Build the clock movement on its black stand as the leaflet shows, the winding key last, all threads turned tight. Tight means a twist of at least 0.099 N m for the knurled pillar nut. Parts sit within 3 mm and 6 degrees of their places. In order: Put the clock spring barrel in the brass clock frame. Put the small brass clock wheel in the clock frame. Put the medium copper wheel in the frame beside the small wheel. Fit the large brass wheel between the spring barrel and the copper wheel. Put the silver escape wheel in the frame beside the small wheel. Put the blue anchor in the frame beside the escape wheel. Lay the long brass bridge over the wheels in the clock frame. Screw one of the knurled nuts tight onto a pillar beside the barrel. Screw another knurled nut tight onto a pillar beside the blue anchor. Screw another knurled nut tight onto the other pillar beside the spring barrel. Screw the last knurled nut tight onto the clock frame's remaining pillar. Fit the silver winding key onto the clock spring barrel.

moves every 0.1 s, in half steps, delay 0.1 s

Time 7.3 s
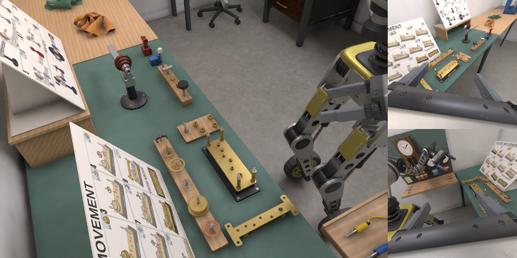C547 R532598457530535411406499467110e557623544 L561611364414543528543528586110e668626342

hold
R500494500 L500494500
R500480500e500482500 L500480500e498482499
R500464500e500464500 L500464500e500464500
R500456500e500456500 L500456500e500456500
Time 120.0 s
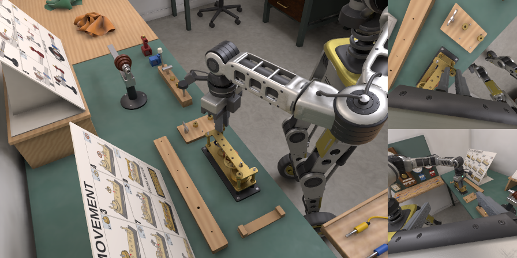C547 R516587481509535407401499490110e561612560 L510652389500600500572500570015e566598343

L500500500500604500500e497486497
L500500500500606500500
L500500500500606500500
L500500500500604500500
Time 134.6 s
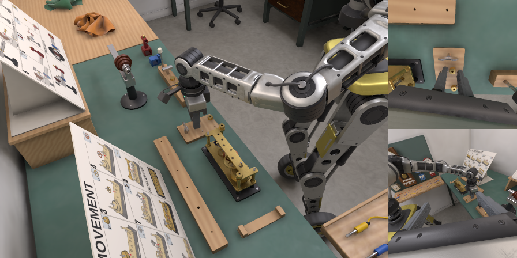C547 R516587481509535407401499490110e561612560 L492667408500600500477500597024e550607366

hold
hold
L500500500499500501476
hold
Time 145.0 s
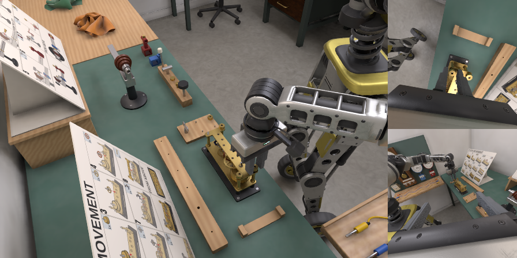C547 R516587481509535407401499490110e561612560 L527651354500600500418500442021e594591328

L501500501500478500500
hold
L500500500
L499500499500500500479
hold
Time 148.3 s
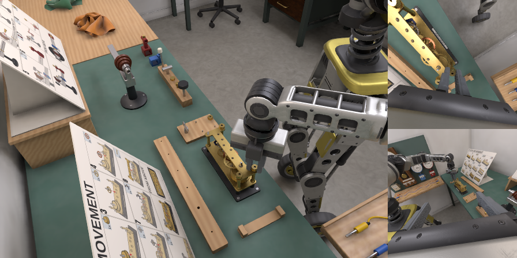C547 R516587481509535407401499490110e561612560 L527651354500600500583500444014e594590328

L500500500500604500500
L500500500500604500500
L500500500500598500500
L499500501500562500500
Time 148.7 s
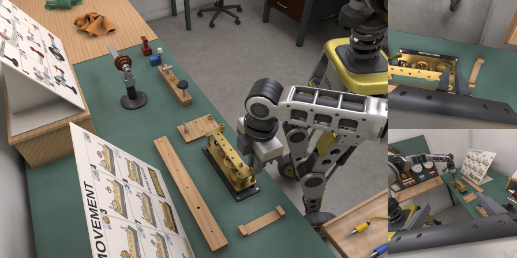C547 R516587481509535407401499490110e561612560 L527651354500600500519500402014e594589328

hold
hold
hold
L500500500500500500510
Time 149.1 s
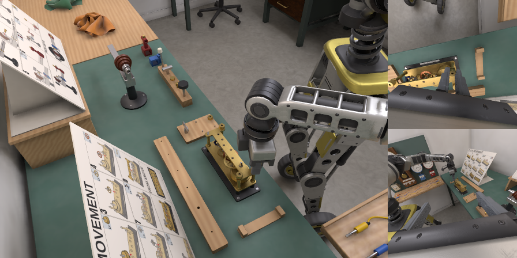C547 R516587481509535407401499490110e561612560 L527651354500600500501500400014e594589328

L500500500500500500507
L500500500
hold
L500500500500476500500
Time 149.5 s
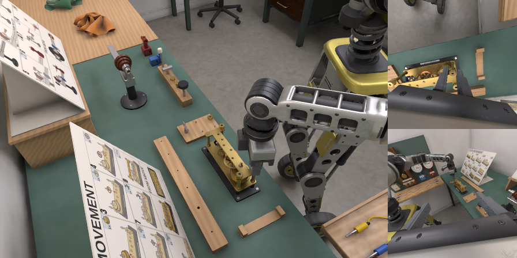C547 R516587481509535407401499490110e561612560 L527651354500600500501500400021e594589328

L500500500500434500500e499492499
L500500500500406500500
L500498500500398500500
L500500500500396500500
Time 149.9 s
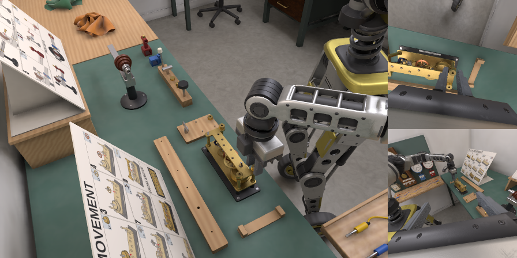C547 R516587481509535407401499490110e561612560 L527651354500600500558500419021e594589328

L500502500500396500500
L500500500500396500500
L500500500500396500500
L500500500500396500500
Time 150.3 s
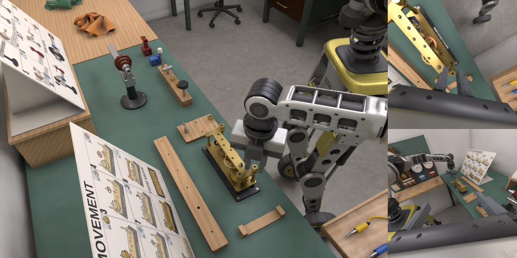C547 R516587481509535407401499490110e561612560 L527651354500600500599500484021e594589328

L500500500500396500500
L500500500500394500500
L500500500500394500500
L500500500499396501500
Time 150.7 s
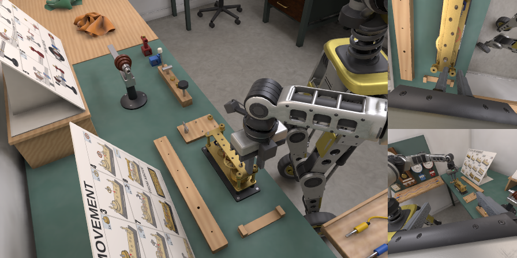C547 R516587481509535407401499490110e561612560 L527651354500600500581500559021e594590328

L500500500499396501500
L500500500500396500500
L500500500500396500500
L500500500500396500500
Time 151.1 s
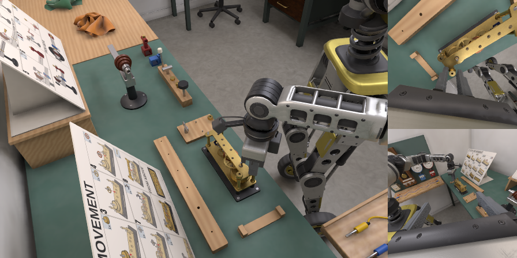C547 R516587481509535407401499490110e561612560 L527651354500600500516500599021e594590328

L500500500500396500500
L500500500500396500500
L500500500500396500500
L500500500500396500500
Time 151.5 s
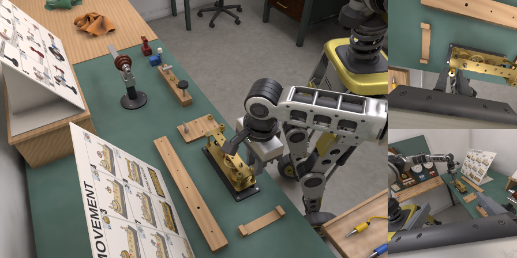C547 R516587481509535407401499490110e561612560 L527651354500600500442500581021e594591328

L500500500500396500500
L500500500499396499500
L500500500499396499500e497498500
L500500500499394501500
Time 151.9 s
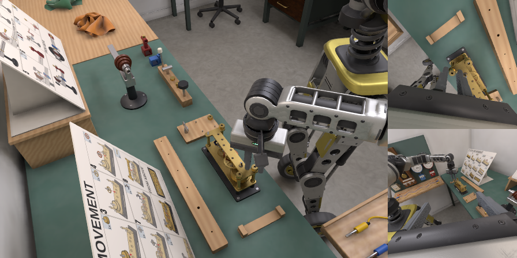C547 R516587481509535407401499490110e561612560 L527651355500600500403500526021e594591328

L500500500499394501500
L501500499500396500500
L500500500500396500500
L500500500500420500500
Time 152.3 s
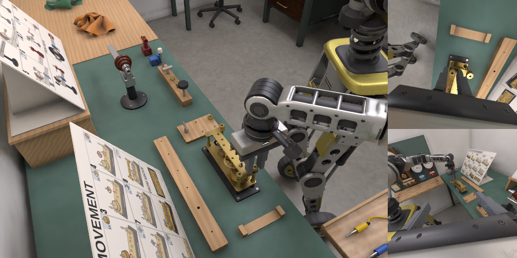C547 R516587481509535407401499490110e561612560 L527651354500600500414500450021e594591328

L500500500500462500500
L500500500500490500500
hold
hold
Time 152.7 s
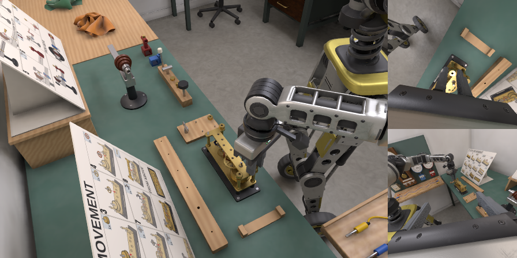C547 R516587481509535407401499490110e561612560 L527651354500600500430500428021e594591328

L500500500500500500479
hold
hold
hold
L500500500500524500500
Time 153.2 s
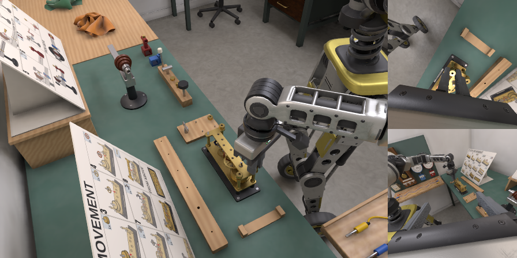C547 R516587481509535407401499490110e561612560 L527651354500600500430500428014e594591328

L500500500500566500500
L500500500500594500500
L500500500501602499500
L500500500501604499500
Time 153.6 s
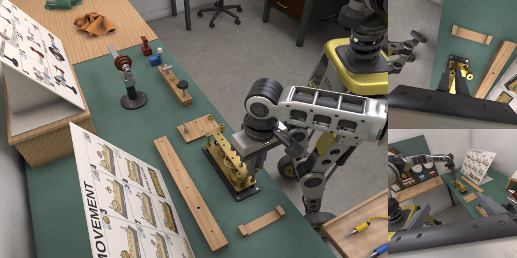C547 R516587481509535407401499490110e561612560 L527651354500600500404500472014e594591328

L500500500500604500500
L500500500500604500500
L500500500500606500500
L500500500500606500500
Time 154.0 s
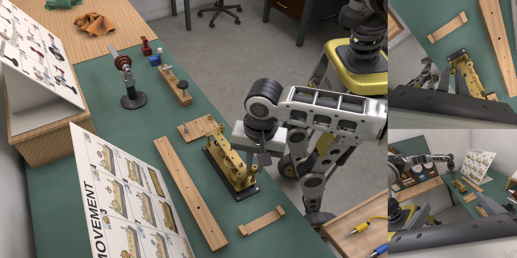C547 R516587481509535407401499490110e561612560 L527651354500600500408500539014e594591328

L500500500500604500500
L500500500501604499500
L500500500501604499500
L499500501500604500500e499492499
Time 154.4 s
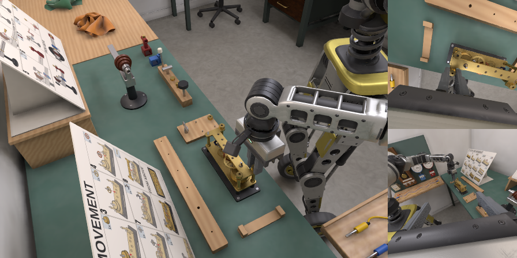C547 R516587481509535407401499490110e561612560 L527651354500600500463500593014e594591328

L499500501500604500500
L499500501500604500500
L499500501500604500500
L499500501501606499500
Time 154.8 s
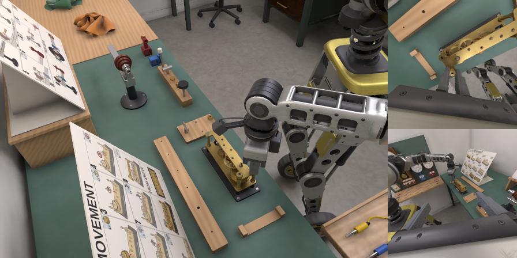C547 R516587481509535407401499490110e561612560 L527651354500600499548500588014e594590328

L499500501501606499500
L499500501501604501500
L499500501501604501500
L499500501501604499500
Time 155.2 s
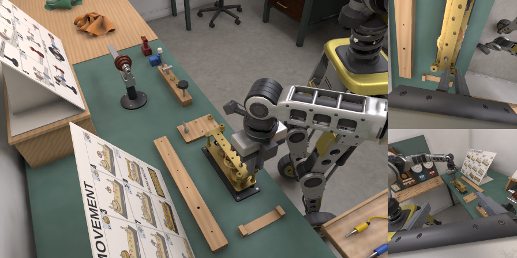C547 R516587481509535407401499490110e561612560 L527651354500600500596500528014e594590328

L499500501501604499500
L499500501500604500500
L499500501500606500500
L500500500500606500500
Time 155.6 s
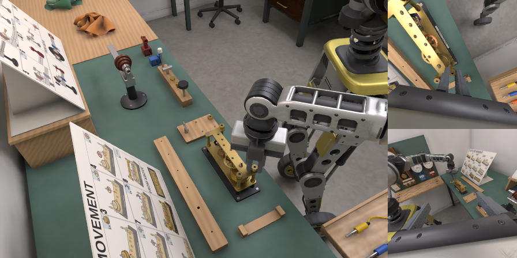C547 R516587481509535407401499490110e561612560 L527651354500600500592500461014e594590328

L500500500501604499500
L500500500501604499500
L499500501500604500500
L499500501500580500500
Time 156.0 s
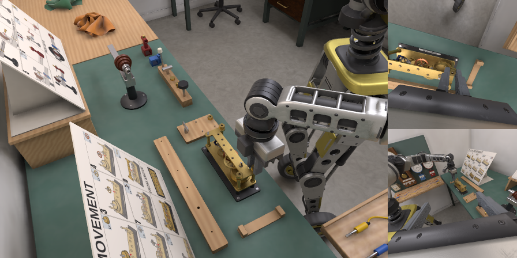C547 R516587481509535407401499490110e561612560 L527651354500600500537500407014e594589328

L500500500500540500500
hold
hold
L500500500500500500510
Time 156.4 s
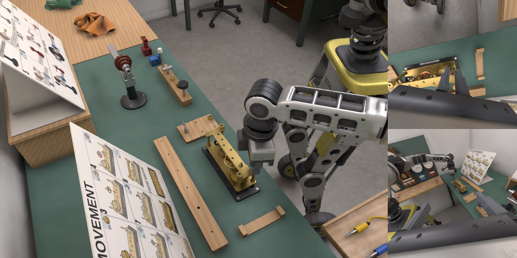C547 R516587481509535407401499490110e561612560 L527651354500600500501500400014e594589328

L500500500500500500507
hold
hold
L500500500500492500500
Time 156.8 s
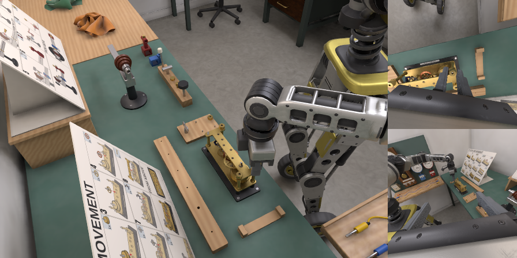C547 R516587481509535407401499490110e561612560 L527651354500600500501500400021e594589328

L500500500500456500500
L500500500500416500500
L500500500500400500500
L500500500500396500500e501494499
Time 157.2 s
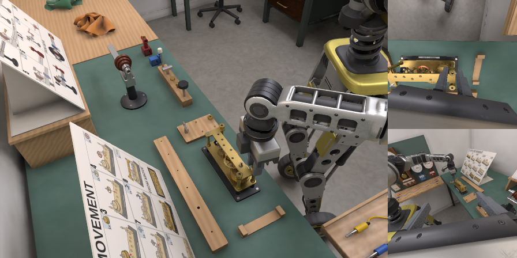C547 R516587481509535407401499490110e561612560 L527651354500600500542500409021e594590328

L500500500500396500500
L500500500499396501500
L500502500500396500500
L500500500500396500500
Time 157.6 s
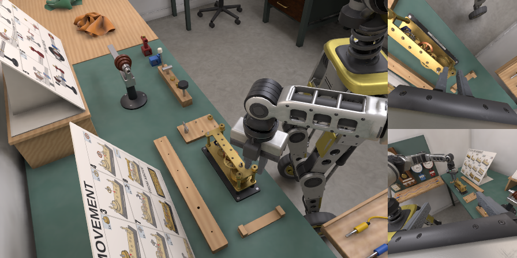C547 R516587481509535407401499490110e561612560 L527651354500600500594500465021e594589328

L500500500500396500500
L500500500500396500500
L500500500500394500500
L500500500499394501500
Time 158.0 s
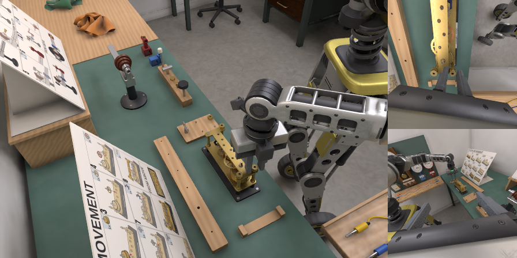C547 R516587481509535407401499490110e561612560 L527651354500600500591500541021e594590328

L500500500499396501500
L500500500500396500500
L500500500500396500500
L500500500500396500500
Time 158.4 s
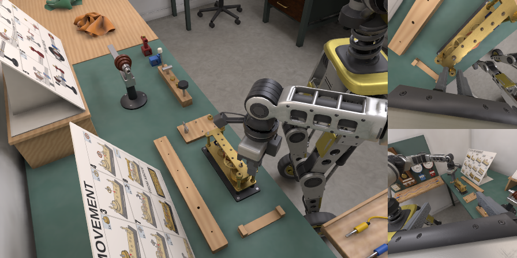C547 R516587481509535407401499490110e561612560 L527651354500600500544500590021e594590328

L500500500500396500500
L500500500500396500500
L500500500500396500500
L500500500500402500500
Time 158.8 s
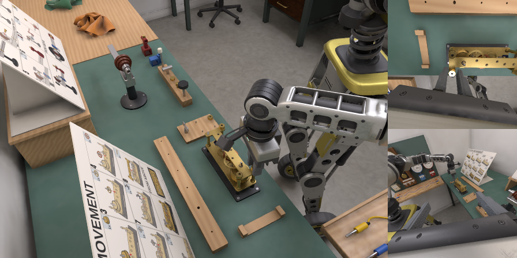C547 R516587481509535407401499490110e561612560 L527651354500600500459500591021e594591328

L500500500500438500500
hold
hold
hold
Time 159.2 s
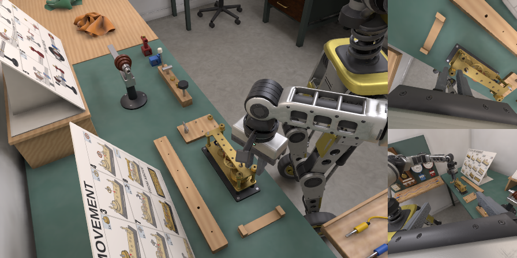C547 R516587481509535407401499490110e561612560 L527651354500600500428500570021e594591328

L500500500499500499479
hold
hold
hold
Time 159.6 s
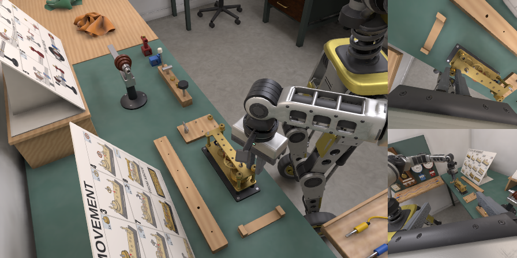C547 R516587481509535407401499490110e561612560 L527651354500600500428500570014e594591328

L500500500501526501500
L500500500501570501500e501492499
L500500500500598500500
L500500500500608500500
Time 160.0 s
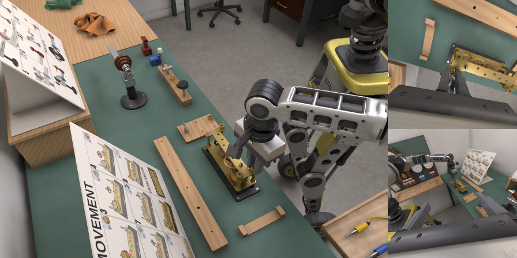C547 R516587481509535407401499490110e561612560 L527651354500600500465500594014e594590328

L500500500500610500500
L500500500500610500500
L500500500500610500500
L500500500500610500500
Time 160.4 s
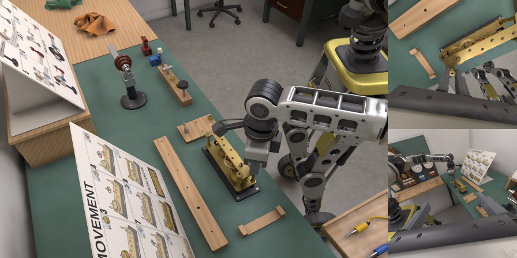C547 R516587481509535407401499490110e561612560 L527652354500600500536500593014e594590328

L500500500500610500500
L500500500500610500500
L500500500500610500500
L500500500500612500500
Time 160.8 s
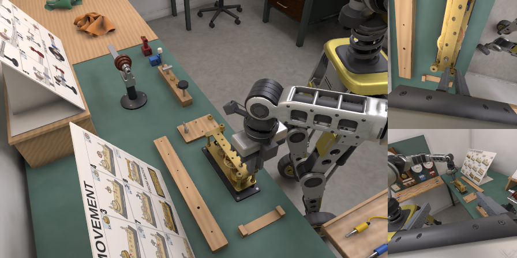C547 R516587481509535407401499490110e561612560 L527652354500600500596500527014e594590328

L500500500500612500500
L500500500500610500500
L500500500500610500500
L500500500500610500500
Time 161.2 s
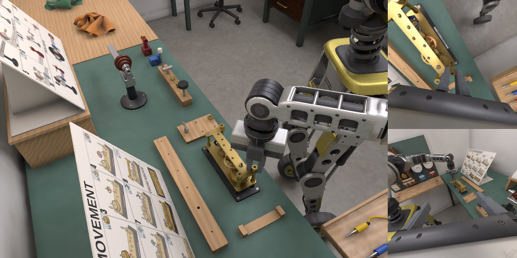C547 R516587481509535407401499490110e561612560 L527652354499600500585501448014e594590328

L500500500499586499500e494492500
L500500500499544499500
hold
hold
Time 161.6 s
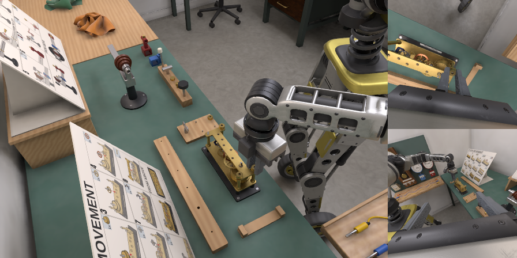C547 R516587481509535407401499490110e561612560 L527652354500600499559500419015e594589328

L500500500501500499510
L500500500501500499509
hold
hold
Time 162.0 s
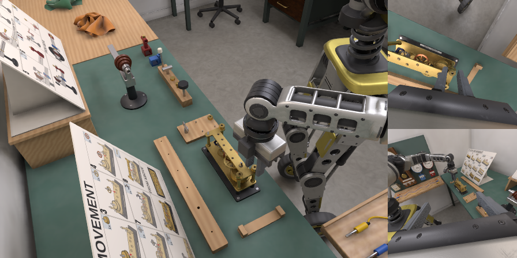C547 R516587481509535407401499490110e561612560 L527652354500600500559500419024e594589328

L500498500
L499482501
L497470509500494500500
L486474537499460501500
L471486570500422500500
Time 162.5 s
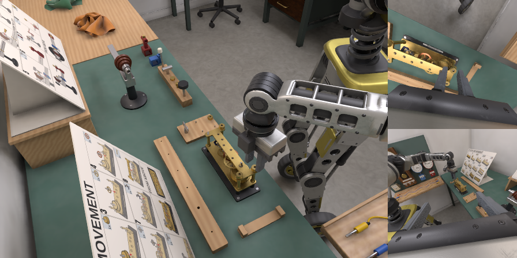C547 R517587481509535407401499490110e561612560 L526647358500600500568500427024e592589329

L463496590500406500500
L462500597500402500500
L462500600499402501500
L462500600500402500500
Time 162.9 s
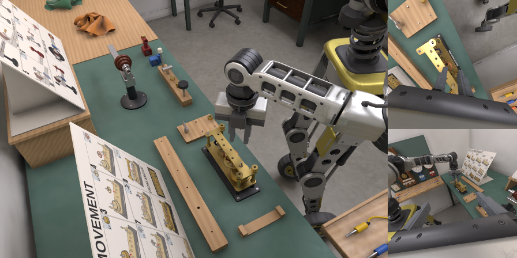C547 R516587481509535407401499490110e561612560 L518646378500600500599500490024e576598337

L460500601500400500500
L462500600500400500500
L462500600499402501500e432518567
L462502597499402501500e436508569
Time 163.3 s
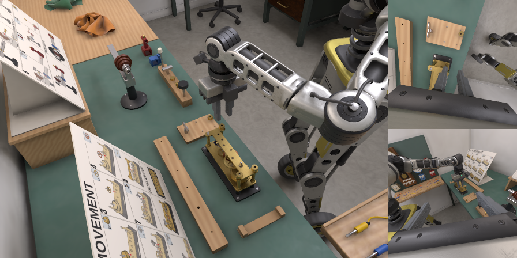C547 R516587481509535407401499490110e561612560 L509646400501600500580500560024e560605351

L466508584501402501500
L473518565501406501500
L485534538500426500500
L495544517499450501500
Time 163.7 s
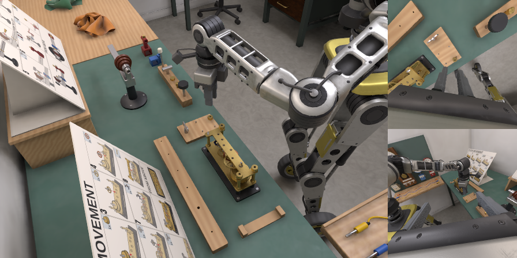C547 R516587481509535407401499490110e561612560 L503649414500600500532500595024e553607361

L499544504499476501500
L500534500501492501500
L500520500
hold
